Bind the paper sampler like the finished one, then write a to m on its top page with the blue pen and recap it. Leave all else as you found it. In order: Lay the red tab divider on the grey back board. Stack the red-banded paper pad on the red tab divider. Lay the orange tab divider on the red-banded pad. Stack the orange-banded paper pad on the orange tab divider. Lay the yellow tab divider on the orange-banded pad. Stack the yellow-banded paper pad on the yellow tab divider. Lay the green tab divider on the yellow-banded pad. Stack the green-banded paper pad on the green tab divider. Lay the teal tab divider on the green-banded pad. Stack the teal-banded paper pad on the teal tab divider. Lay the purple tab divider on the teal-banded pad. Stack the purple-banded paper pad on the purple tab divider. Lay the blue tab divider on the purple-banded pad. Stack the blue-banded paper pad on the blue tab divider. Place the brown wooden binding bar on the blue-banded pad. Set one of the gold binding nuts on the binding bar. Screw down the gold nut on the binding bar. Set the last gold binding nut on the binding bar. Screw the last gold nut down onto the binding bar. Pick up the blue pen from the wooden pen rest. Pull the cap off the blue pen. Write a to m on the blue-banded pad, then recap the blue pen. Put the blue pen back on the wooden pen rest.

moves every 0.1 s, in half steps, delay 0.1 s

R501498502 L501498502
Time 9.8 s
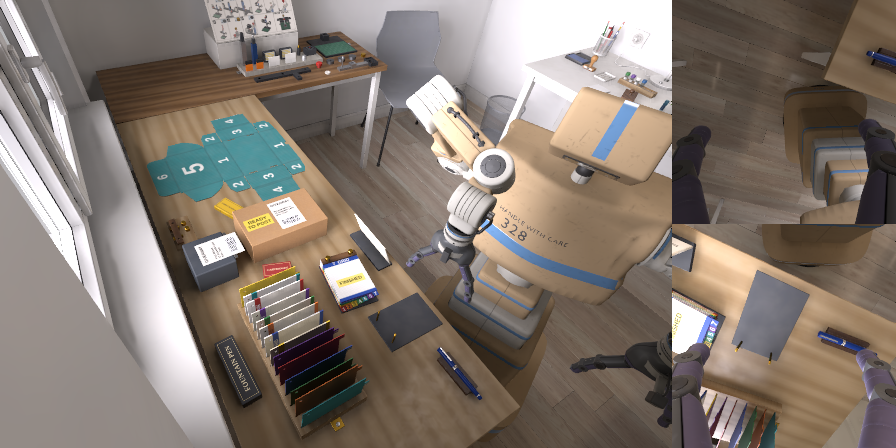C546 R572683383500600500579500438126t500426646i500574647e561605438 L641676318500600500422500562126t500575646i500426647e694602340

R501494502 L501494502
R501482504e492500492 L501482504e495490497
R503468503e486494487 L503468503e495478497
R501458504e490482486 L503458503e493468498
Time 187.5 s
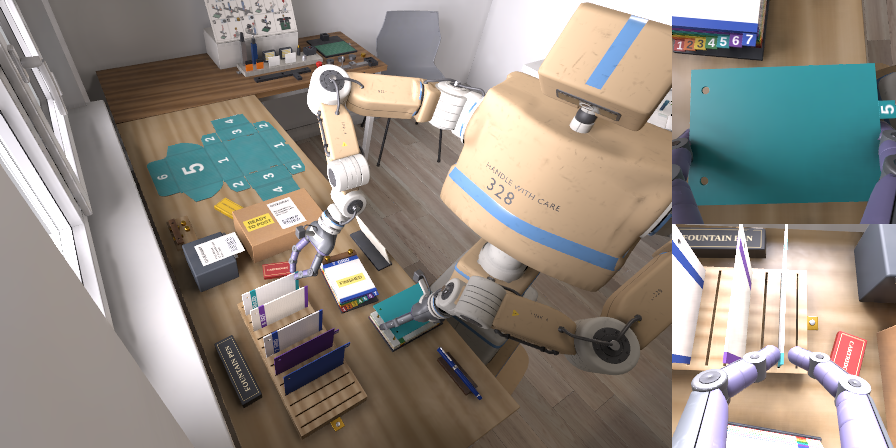C546 R491704400451582471449500586004t500490646i500510647e506614461 L562720382478589539586499551126t500581641i500421642e624652330

Rt500500499i500495500 L504508501
Rt500510495i500485493 L504510501
Rt500521488i500471482 L502510499
Rt500529482i500463471 L502508499
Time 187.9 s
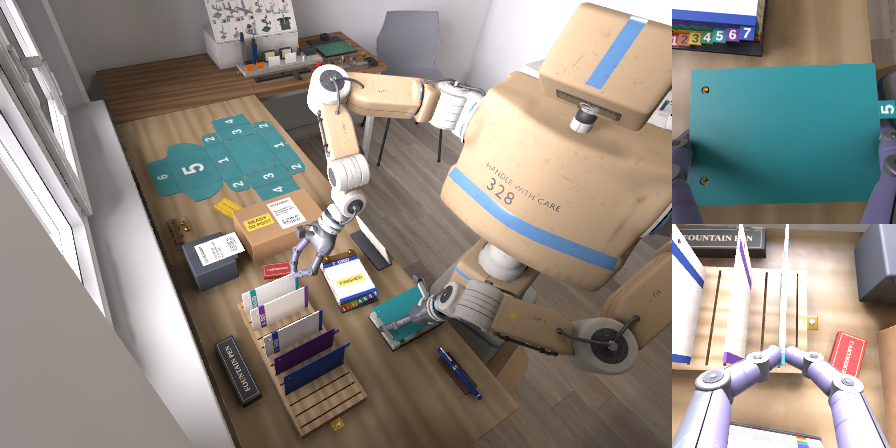C546 R491704400451582470449500586000t500492645i500506646e506614462 L562723382478589539586499551126t500581641i500421642e625654331

Rt500527483 L502504501
Rt500527483i500463472
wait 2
Lt500485506i500523508
L504496501499500502500t500499500i500500501
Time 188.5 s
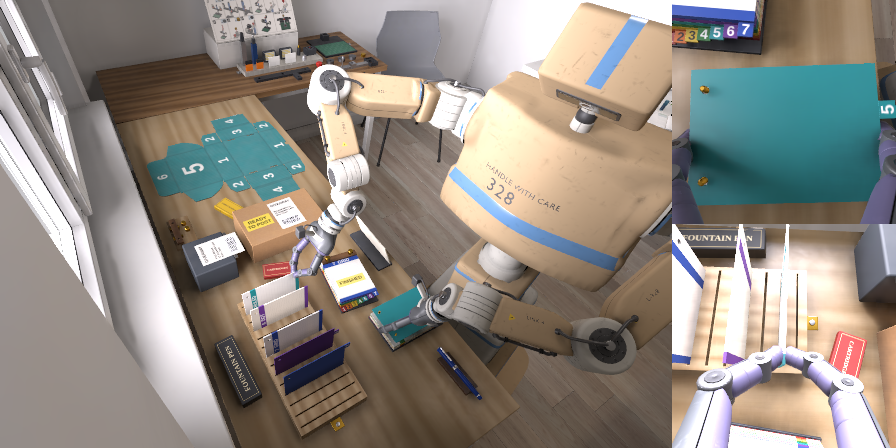C546 R491704400451582470449500586000t500493645i500506646e506614461 L562724383478589539586499551126t500581641i500421642e625654331

Lt500502499i500498499
L502496501500500500500t500504497i500497497
Lt500510493i500493495
R504494499 Li500490493
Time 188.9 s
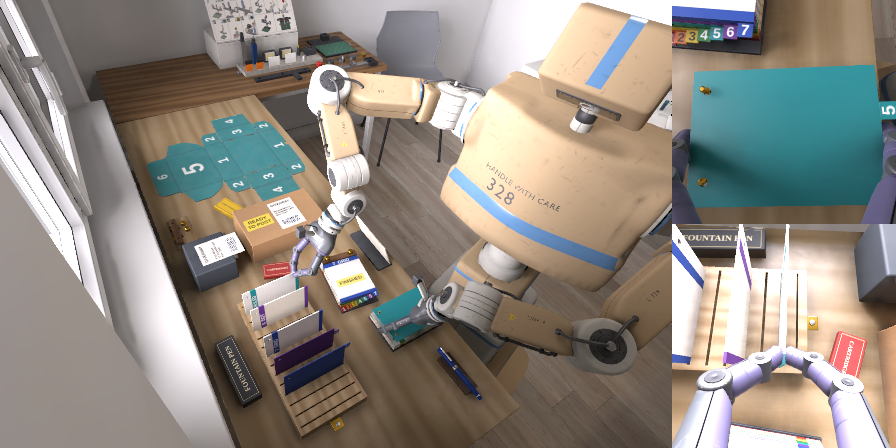C546 R491704400451582470449500586000t500493645i500506646e506614461 L562723383477589539586500551126t500585639i500417640e625655331

R504482499 Lt500505497i500492495
R504466501 L504494499i500498499
R509438504 L504478499t500499502
R514410506 L501460498502498501500
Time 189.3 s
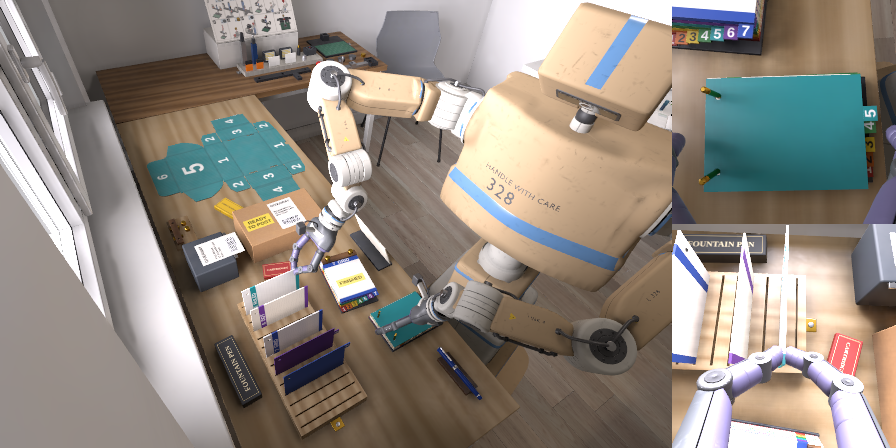C546 R491699400451582470449500586000t500493645i500506646e507612462 L562723383477589539586500551126t500592634i500409635e625654331

R522390506498500501500 L491448482510492506500t500499501
R527388499495500497500e518432520 L480442464522486511500
R538412471482498486500 L470440446531480516500
R549444438466496476500 L465446435537474521500
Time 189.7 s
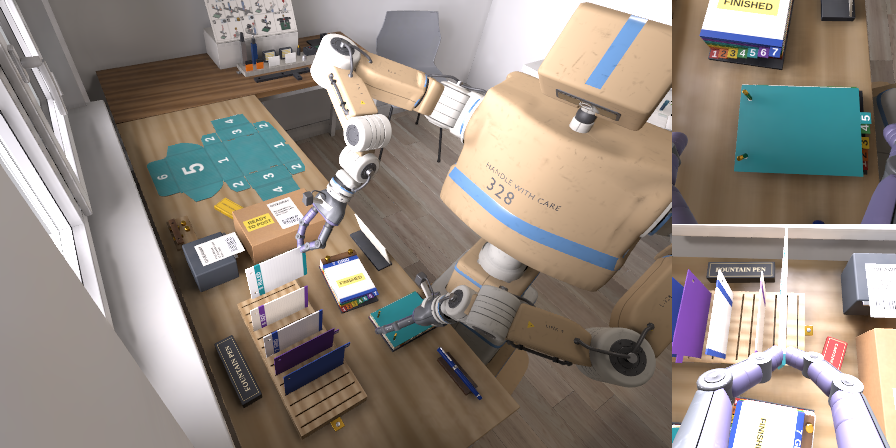C546 R497676398455582464448509585000t500493645i500506646e510598468 L558710376467581548581498559126t500591636i500410636e631653323

R562468418458492468500 L464446429540472524500
R575484411458488462500 L467444428540472526500
R585490416465480462500 L474444428539474529500e561524473
R593490422471474462500 L478442427538472531500
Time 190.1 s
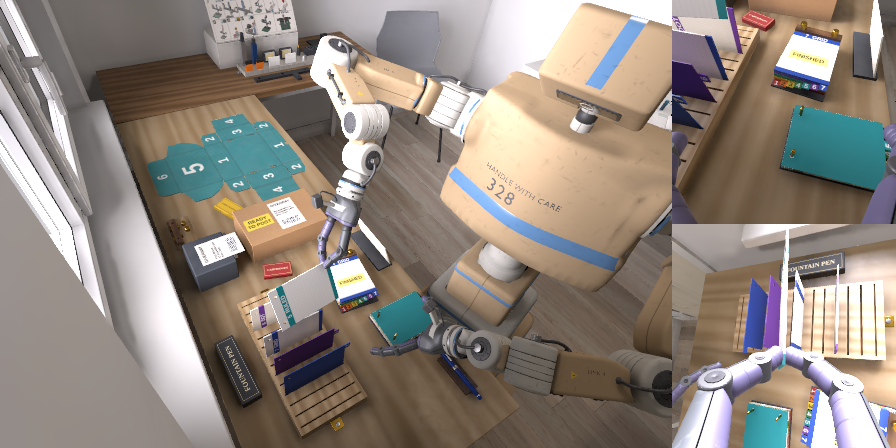C546 R510672382476578442449541576000t500493645i500506646e509602472 L550699362445560558569493572126t500591636i500410636e641657317

R600490428480464466500e493526481 L482440426538472531500
R603490438486458471500e496516470 L486442427536474532500
R588490452492462479500e497514466 L489450437528478527500
R564494468496472487500e499514465 L493462454522482521500
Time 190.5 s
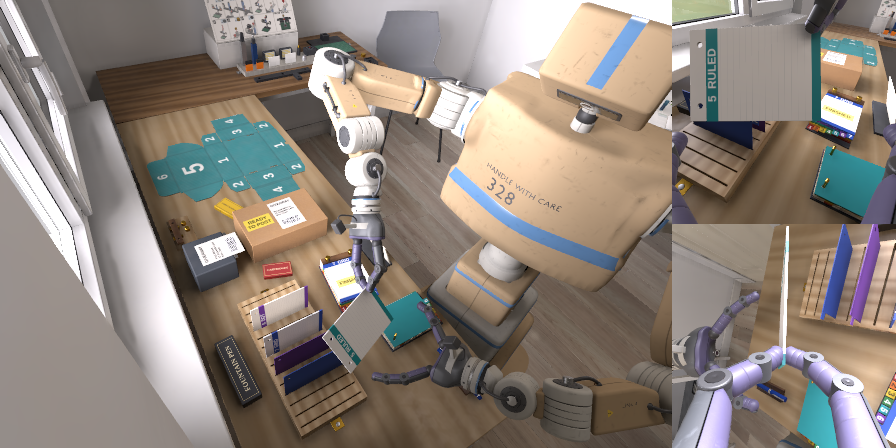C546 R532670367510571431444562555000t500493645i500506646e507607468 L545686346424530557556487582126t500591636i500410636e653663314

R535496484498484492500e498508484 L497478476
L500492494504496505500
R502496501
R502496499498500499500
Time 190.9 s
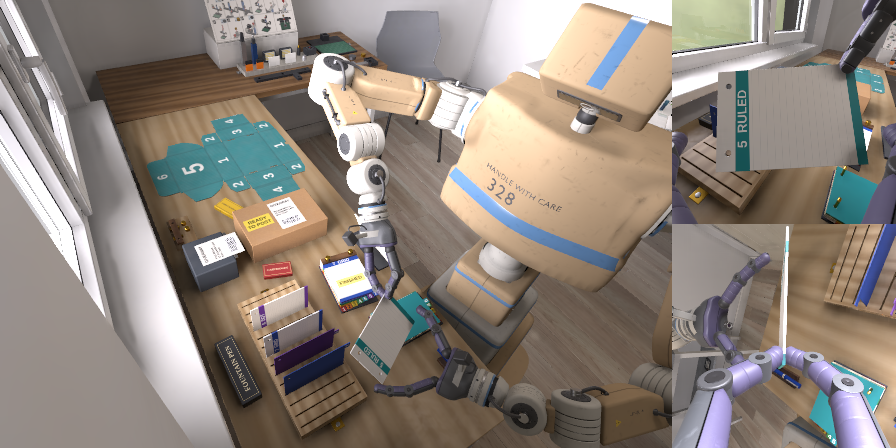C546 R538670364521570432442565549000t500493645i500506646e507608464 L544682341418520554552485584126t500591636i500410636e656666315

hold
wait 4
L503498503
hold
hold
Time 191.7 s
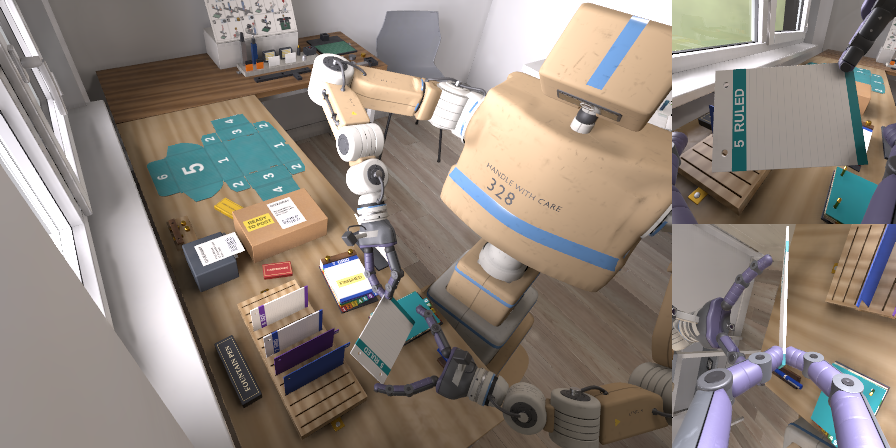C546 R538670364521569431442566548000t500493645i500506646e507609464 L544682342418520554552485584126t500591636i500410636e657666315

hold
L492500508501502496500
L480502518502502491500
R501498502 L472506525500502492500
L468506526500502494500
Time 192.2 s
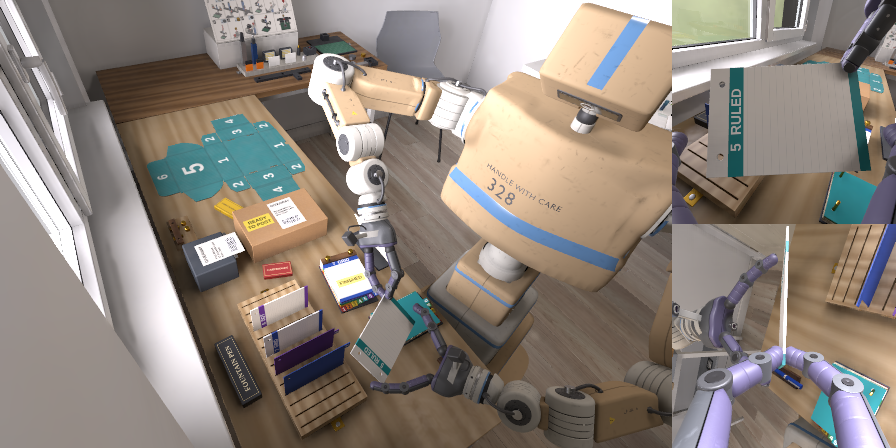C546 R538670364521569431442566548000t500493645i500506646e507609464 L542683343420522555552482583126t500591636i500410636e653665315

L473506522
L483502515499500498500
L494500508
hold
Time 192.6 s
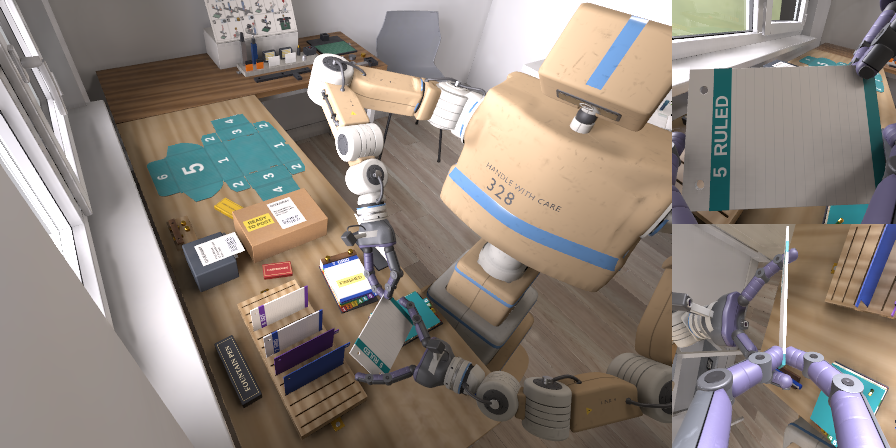C546 R538670364521569431442566548000t500493645i500506646e507609464 L536685348421524556553480583126t500591636i500410636e646664318

hold
Lt500494504i500504503
Lt500488508i500510507
Li500510508
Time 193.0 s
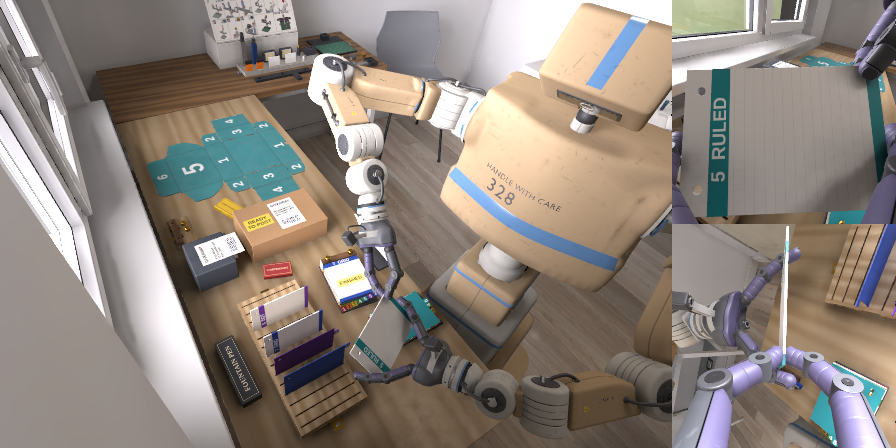C546 R538670364521569431442566548000t500493645i500506646e507609464 L535685348421524556553481583126t500588637i500412637e646664318

Lt500499501i500502501
Li500502500
Lt500498500i500507502
Lt500495502i500508503
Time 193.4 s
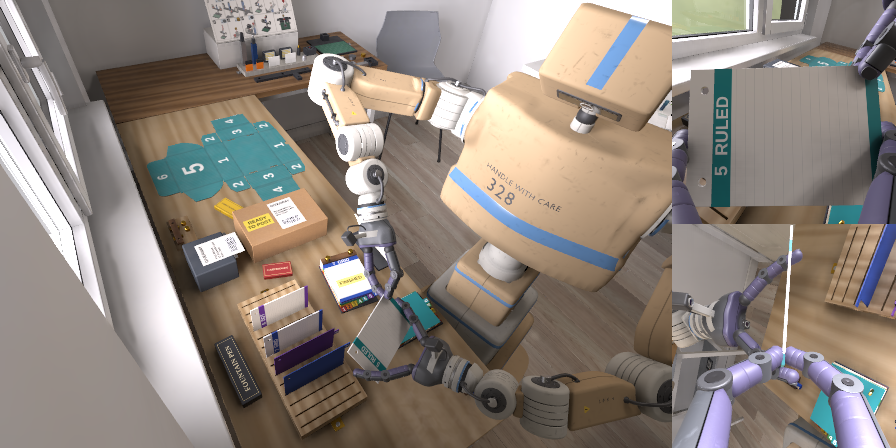C546 R538670364521569431442566549000t500493645i500506646e507609464 L535685348421524556553481583126t500585640i500416640e646664318

Lt500492504i500510505
hold
hold
hold
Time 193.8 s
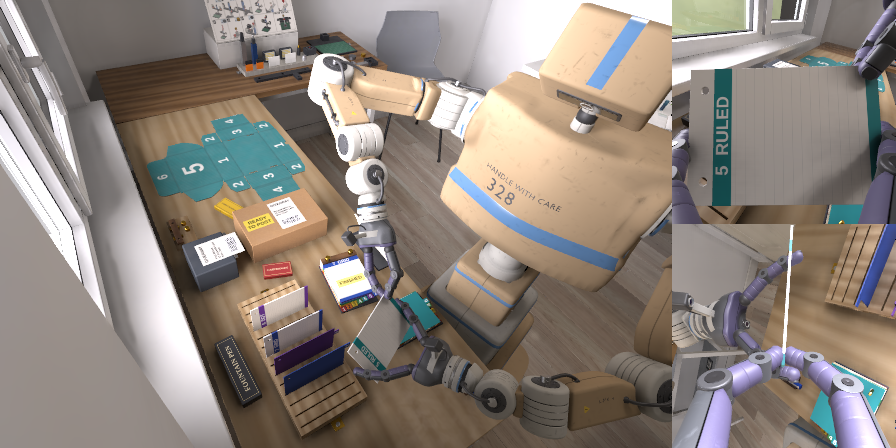C546 R538670364521569431442565549000t500493645i500506646e507609464 L536685348421524556553481583126t500581641i500418641e646664318

hold
Lt500489504i500517506
Lt500488505i500518507
Lt500487505i500521507
Lt500486506i500522508
Lt500485506i500523508
Lt500484506i500524508
Rt500520489i500470481 Lt500483506i500526508
Rt500507497i500489495 Li500527509
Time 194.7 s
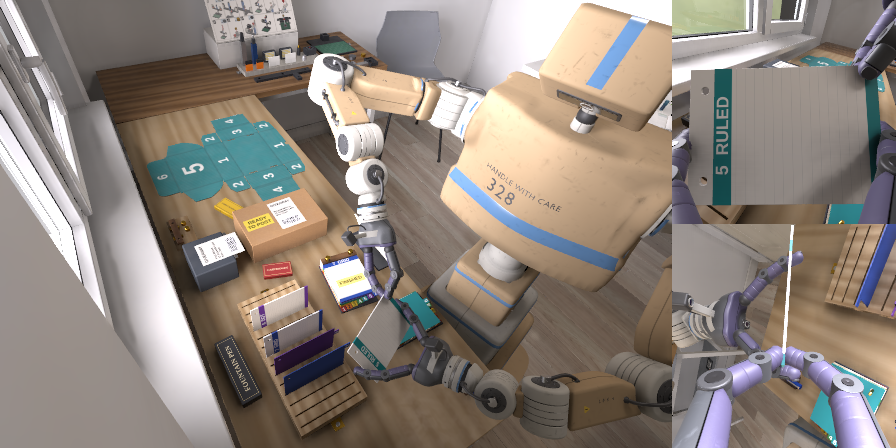C546 R538670364521569431442565549000t500493645i500506646e507609464 L536685348421524556553481583126t500581642i500419641e646664318

Rt500499500i500501500 Lt500482507i500529509
Rt500497500i500503500 Lt500481507i500531509
Rt500495500i500505500
Rt500493500i500508500 Lt500479507i500534509
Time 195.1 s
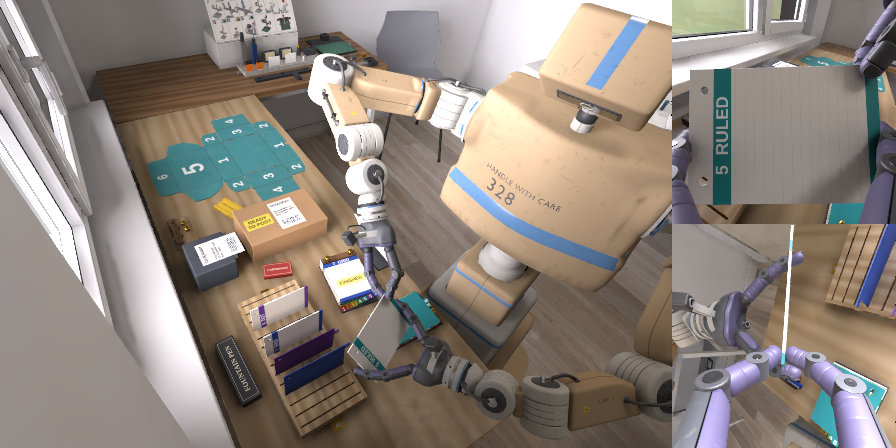C546 R538670364521569431442566548001t500490646i500508646e507609464 L536685348421524556553481583126t500580642i500419641e646664318

hold
Rt500497500i500504500 Lt500477507i500537509
hold
Lt500476507i500540509
R503496503 Lt500475508i500541510
R501488510 Lt500474508i500543509
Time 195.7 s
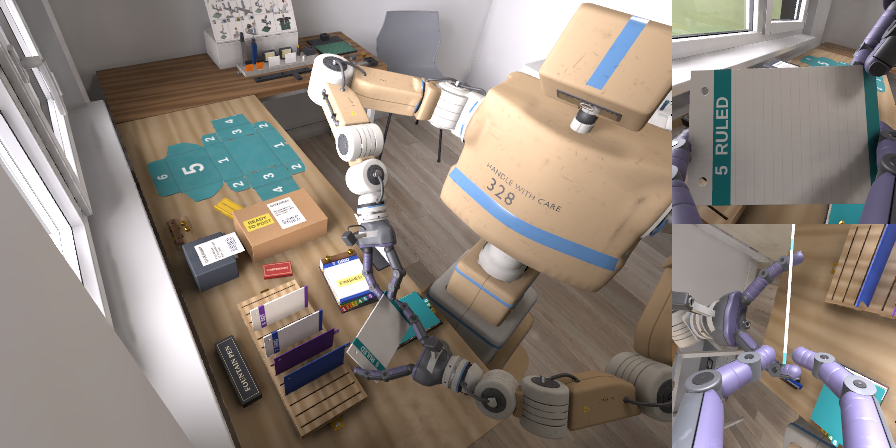C546 R538670364521569431442566548014t500484646i500515646e507609464 L535685348421524556553481583126t500579642i500419641e646664318

R493482521502500501500t500503500i500497500 L506498500t500473508i500544509
R476494532511506509500t500505498i500493497 L524510504492506494500t500471508i500546509
R459516538521514517500t500503500i500498500 L546524510484514488500
R447542533530520525500t500506498i500491497 L570538520474522480500t500470508i500547509
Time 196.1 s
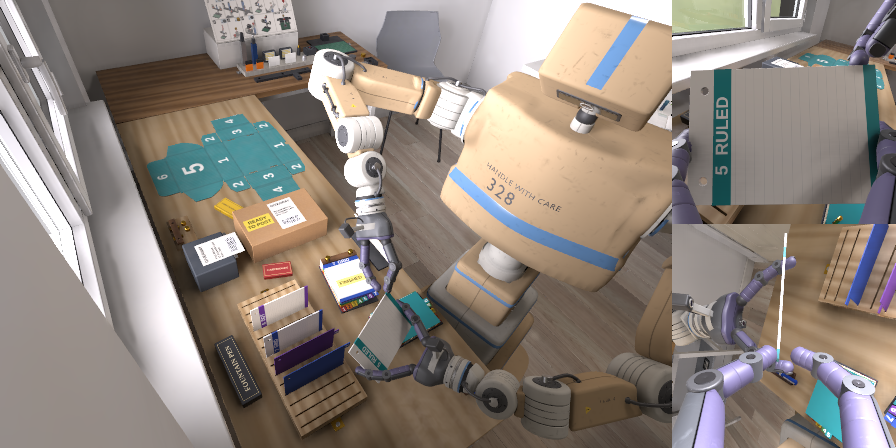C546 R535668368518572433441562552009t500487645i500512646e507607467 L537686349422527557554481582126t500580642i500420641e647664318

R441560525536524532500t500499502i500502502 L585550530466528474500
R446566509537528537500t500504499i500493498e522472392 L588554546463530471500
R460566492535528542500t500497501i500504502e537478359 L583552560461532471500
R484562471529526550500t500498501 L580550571460534474500
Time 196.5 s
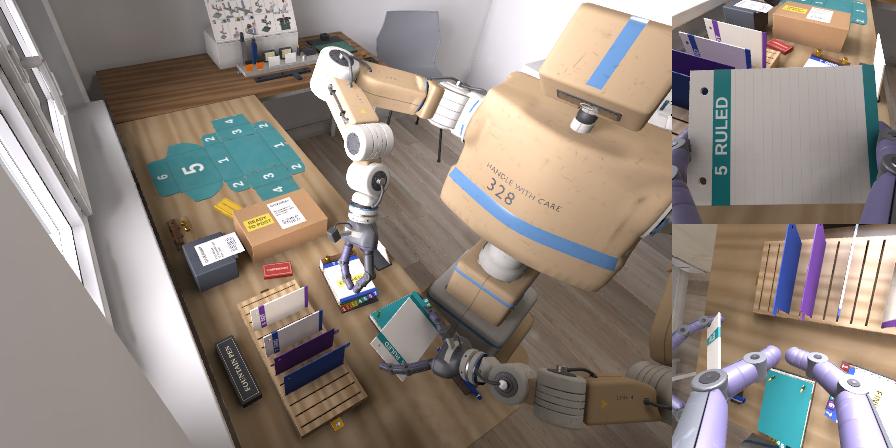C546 R522681374490587452442534574003t500489645i500509645e510602455 L554697356441553560566489574126t500579642i500419641e651660313

R502556456521522552500 L574546581458534476500e457478510
R505544457511514539500 L572542586459530480500
R500538469503506526500 L567542585460530484500
R498522486499502513500 L543538559472520489500
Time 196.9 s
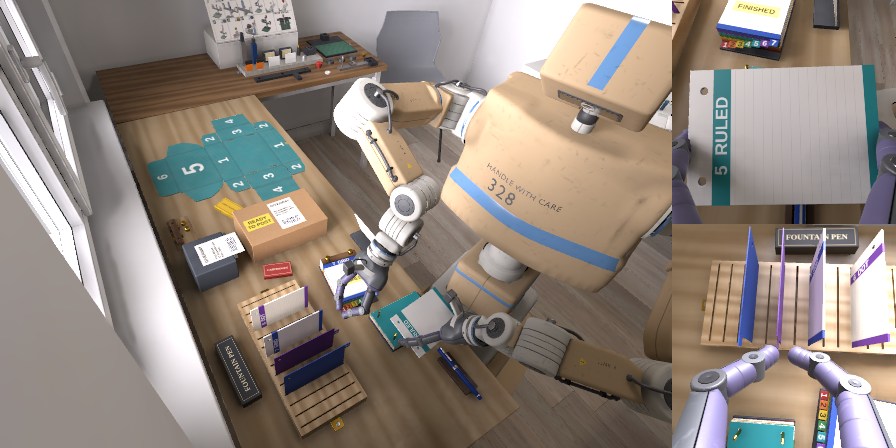C546 R518694367456585470448503586007t500487646i500511646e524604423 L571709372466579551581497559126t500579642i500419641e643657315

R501506498 L521532530486510494500
L510518512
L505504503
hold
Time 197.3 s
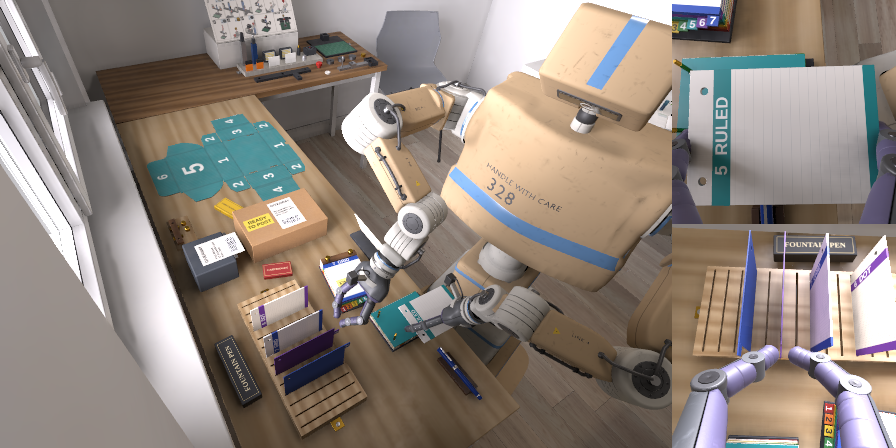C546 R518697365451582471449500586008t500487646i500511646e527606418 L577717380474587543586501551126t500579642i500419641e638658320

hold
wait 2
R501498502 L500498500
hold
hold
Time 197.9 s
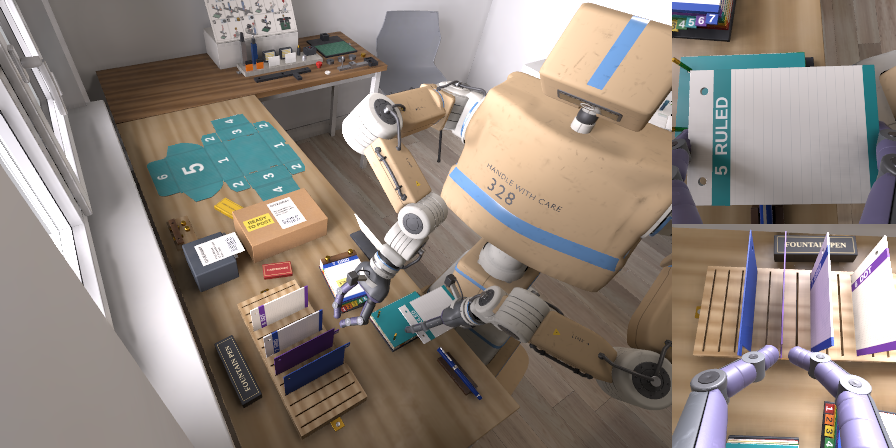C546 R518697365451582471449500586008t500487646i500511646e527606418 L577717380475587543586500551126t500579642i500419641e638658320

hold
R495504497 L487494514496500499500
R490514493 L474494526493500498500t500471508i500548509
R485524492 L458496526493498496500
R484526488 L447498517493498496500
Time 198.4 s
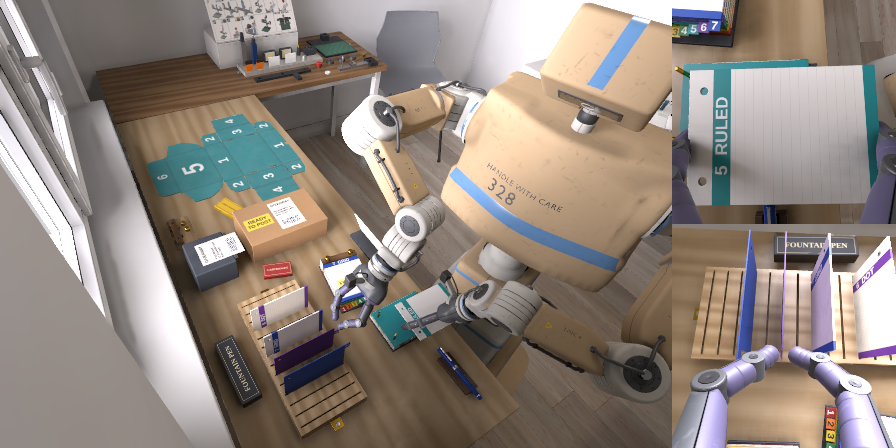C546 R516699364451582471449500586008t500487646i500511646e527609418 L573717383476588540586500551126t500579642i500420641e631656325

R487520491 L449502504
R495512495 L459506495
R499504498 L476508494
Rt500506500i500496500 L491508496
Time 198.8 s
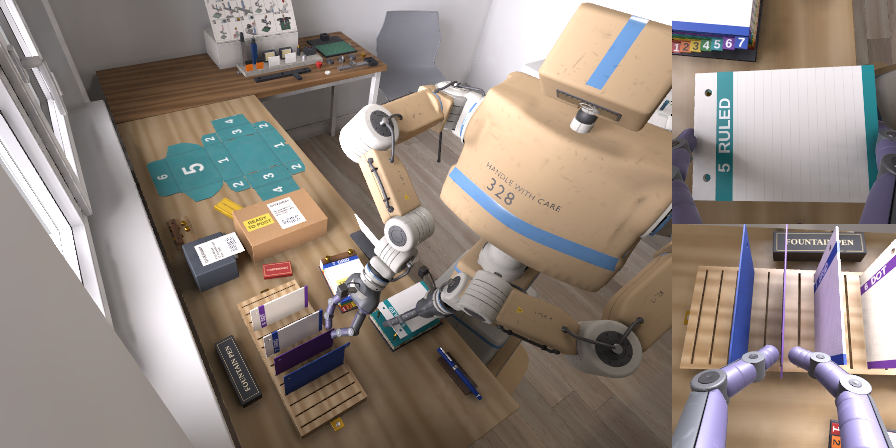C546 R513704362451582471449500586008t500487646i500511646e527612418 L564718383477590538586500551126t500579642i500420641e625653330

L498510499
Rt500506500i500495500 L502510499
Rt500504500i500495500 L502508501
Rt500506497i500492496 L502510499
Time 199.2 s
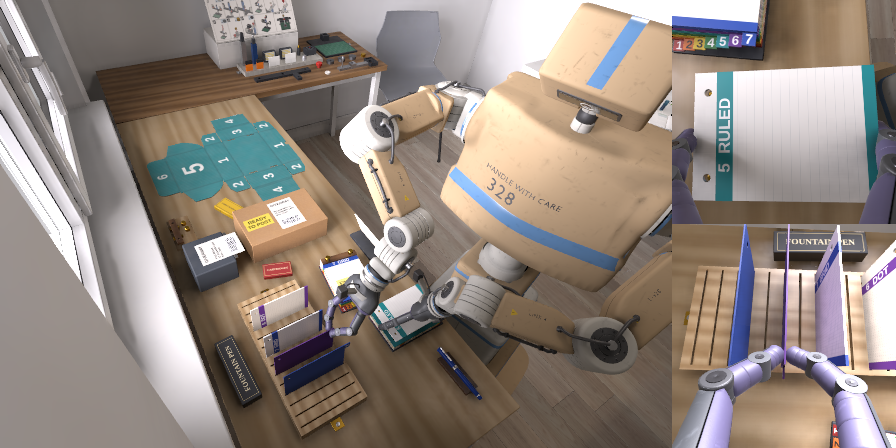C546 R513704362451582471449500586000t500492647i500509647e527612418 L562720383477590538586500551126t500579642i500420641e624653331

Rt500516491i500477487 L502510499
Rt500525483i500465475 L502510499i500549509
Rt500527482i500462472
L502498501
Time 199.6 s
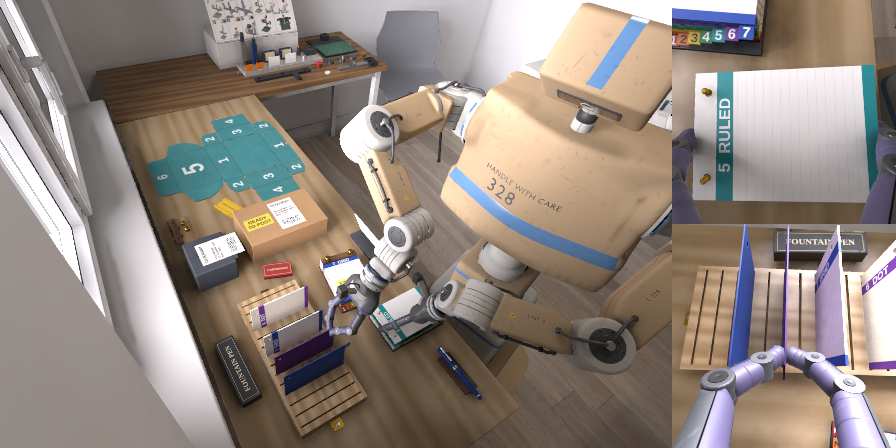C546 R513704362451582470449500586000t500495645i500507646e527612418 L562723383477590538586501551126t500579642i500420641e625655331

hold
hold
hold
hold
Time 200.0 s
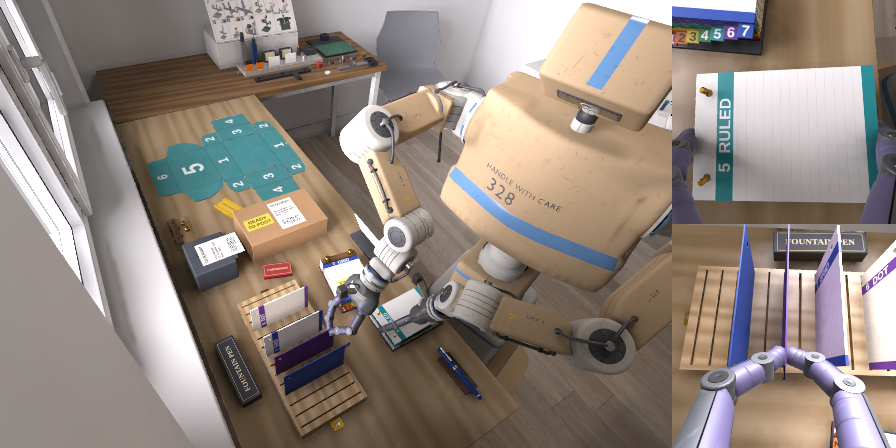C546 R513704362451582471449500586000t500495645i500507646e527612418 L562723383477590538586501551126t500579642i500420642e625655331

hold
R504496499
hold
R502496501
hold
L504496501t500479507i500537509
L504494501497500505500t500493503i500512505
L504492501496500509500t500501499i500499499
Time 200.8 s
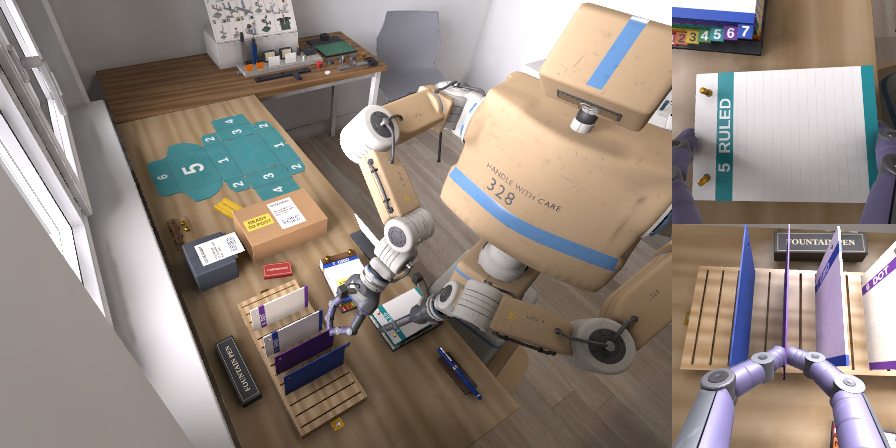C546 R514704361451582471449500586000t500495645i500507646e527612418 L562723383477590538586501551126t500579642i500419642e625655331

L504492501498498507500t500503498i500497498
L502494501499498504500t500505497i500496497
Lt500511492i500491494
Lt500509494i500493495
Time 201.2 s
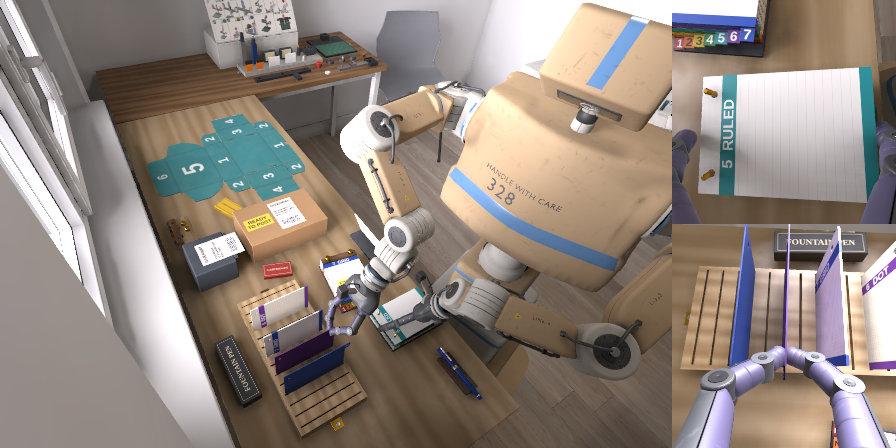C546 R514704361451582471449500586000t500495645i500507646e527612418 L562722383472589536585506552126t500582640i500416640e627656330

Lt500506497i500497498
R502494501 L502496501t500501500
R502484501 L502480501i500500501
R502470501 L501460498502500499500
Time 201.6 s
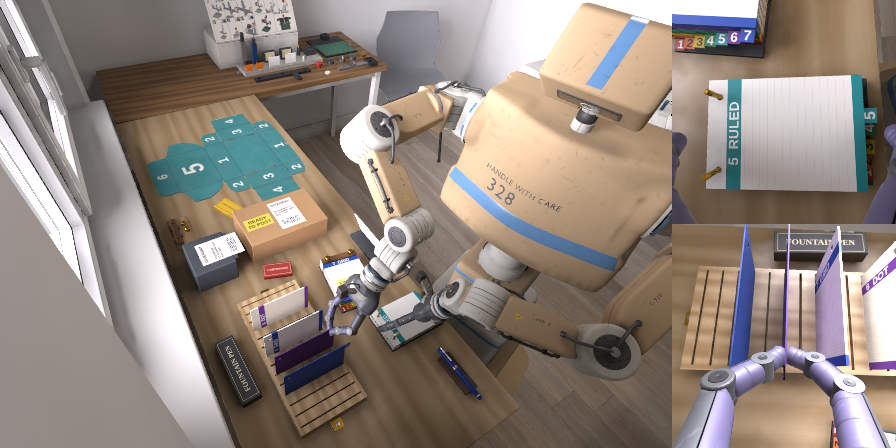C546 R514704361451582471449500586000t500495645i500507646e527612418 L562722383472589536585506552126t500591635i500410636e627656330

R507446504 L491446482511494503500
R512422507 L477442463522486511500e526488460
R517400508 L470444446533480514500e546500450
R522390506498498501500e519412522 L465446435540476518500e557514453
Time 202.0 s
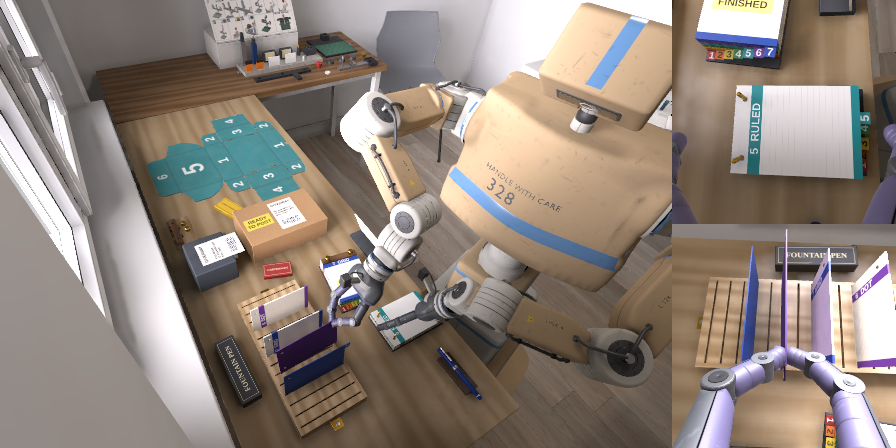C546 R515693362451582470449501586000t500496645i500507646e527604420 L560712379467585541582504557126t500591635i500410636e629653325

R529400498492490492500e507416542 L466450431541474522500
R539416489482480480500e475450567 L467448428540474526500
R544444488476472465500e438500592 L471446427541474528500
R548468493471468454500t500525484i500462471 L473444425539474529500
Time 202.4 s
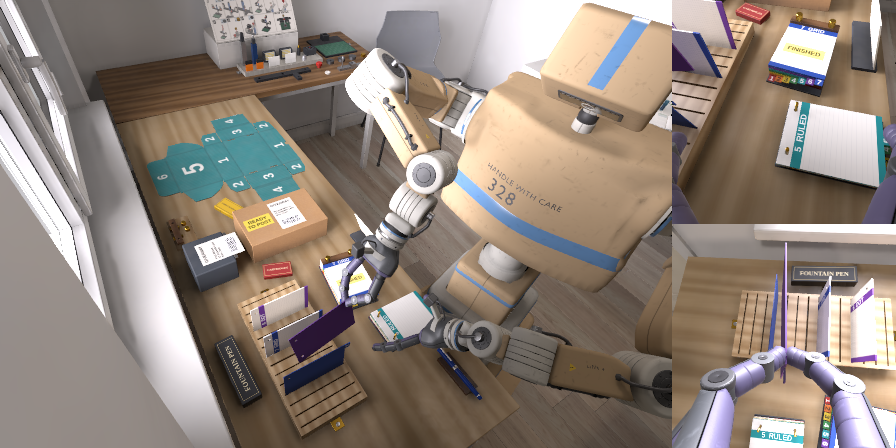C546 R521672361459582461443510581000t500496645i500507646e526589429 L552700364447563556570497571126t500591635i500410636e642657316

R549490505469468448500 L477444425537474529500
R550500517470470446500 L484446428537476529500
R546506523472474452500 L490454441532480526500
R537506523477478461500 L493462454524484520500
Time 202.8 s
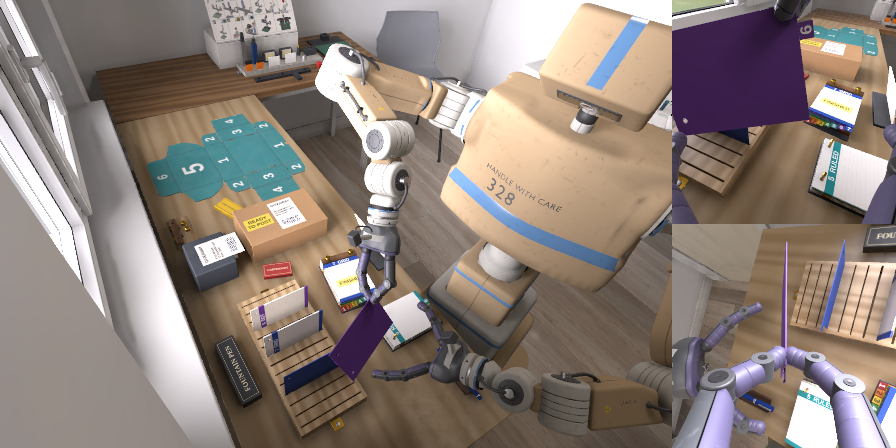C546 R533669361500579439437547561000t500496645i500507646e511599452 L546688348426534558557488581126t500591635i500410636e653663314

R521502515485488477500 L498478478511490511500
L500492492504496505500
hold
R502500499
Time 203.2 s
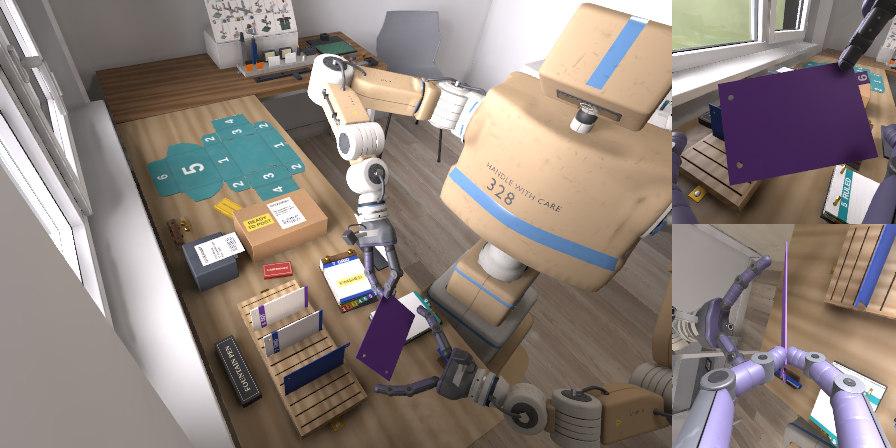C546 R538669364521570431442565549000t500496645i500507646e507609464 L544682341419520554552485584126t500591635i500410636e657666315

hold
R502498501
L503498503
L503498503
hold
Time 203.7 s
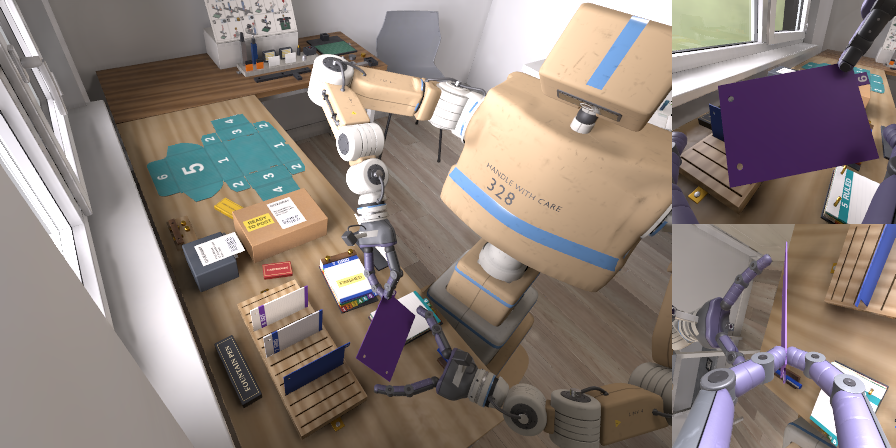C546 R538670364521570431442565549000t500496645i500507646e507609464 L544683341419520555552485584126t500591635i500410636e657666315

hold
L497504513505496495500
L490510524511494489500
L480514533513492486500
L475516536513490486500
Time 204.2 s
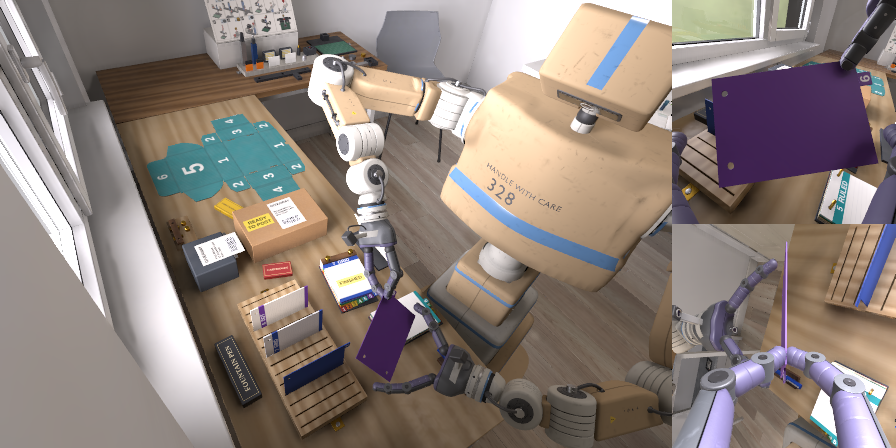C546 R538670364521570431442565549000t500496645i500507646e507609464 L543684344418521554550479584126t500591635i500410636e656668316

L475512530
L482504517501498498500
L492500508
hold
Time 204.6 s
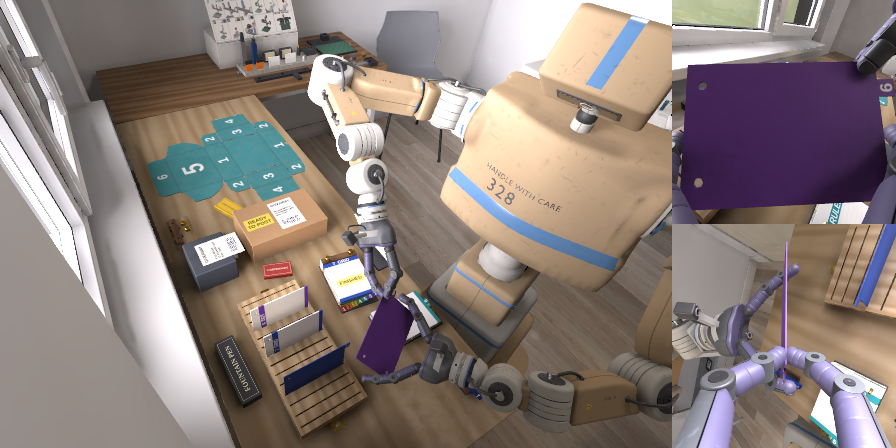C546 R538670364521570431442565549000t500496645i500507646e507609464 L538687350417523551544471585126t500591635i500410636e651670321

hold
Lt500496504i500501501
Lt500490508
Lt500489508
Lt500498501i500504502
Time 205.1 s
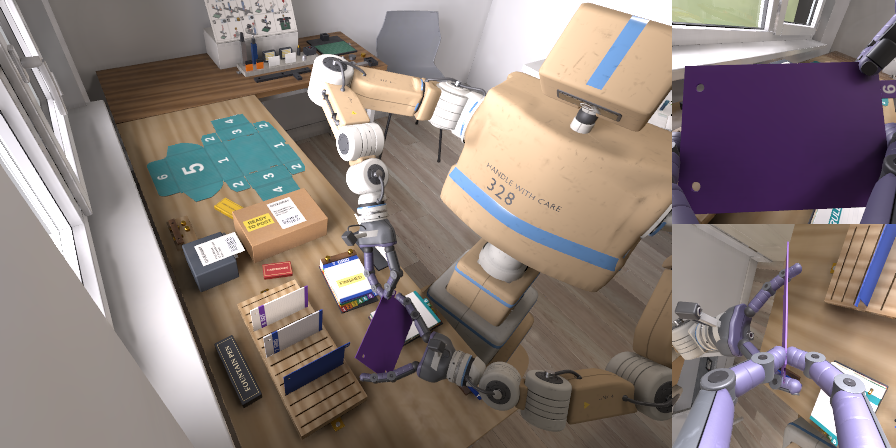C546 R538670364521570431442565549000t500496645i500507646e507609464 L537687350417523551544471585126t500587639i500410636e651670321

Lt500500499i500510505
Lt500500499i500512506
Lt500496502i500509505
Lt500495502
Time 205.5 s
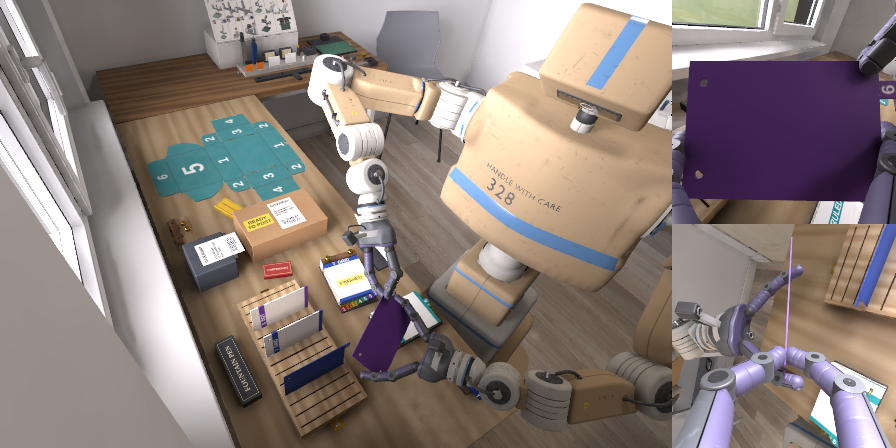C546 R538670364521570431442565549000t500495645i500507646e507609464 L537687350417523551544471585126t500584640i500415639e651670321

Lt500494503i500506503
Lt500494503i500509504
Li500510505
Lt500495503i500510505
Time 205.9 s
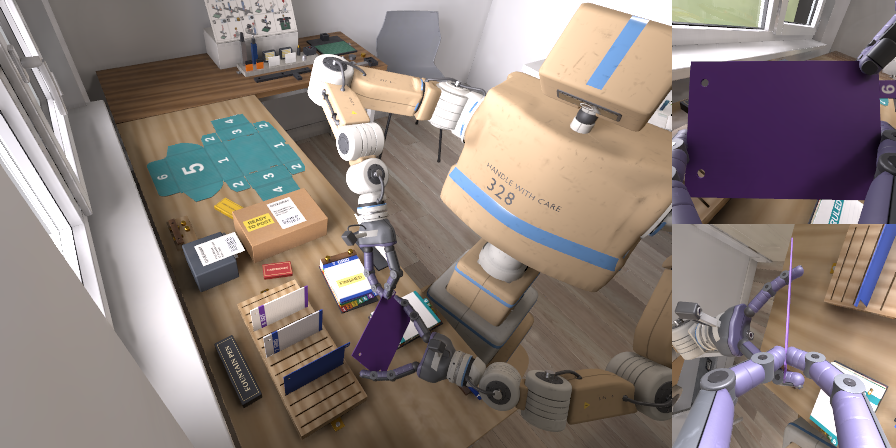C546 R538670364521570431442565549000t500495645i500507645e507609464 L537687350417523551544471585126t500582641i500416640e651670321

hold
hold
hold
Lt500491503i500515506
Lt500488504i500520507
